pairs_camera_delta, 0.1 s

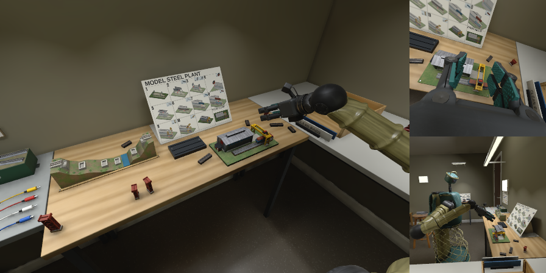R 257 -97 733, -39 3 92, 88 -30 38, 56. Base. Head -22 38. Camera 572, 0 -79 -61

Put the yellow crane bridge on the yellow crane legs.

position x=-1 y=+2 z=-1 rotation rx=-0.1 ry=-0.1 rz=+0.0 | base forward=+0 left=+0 turn_left=+0.0
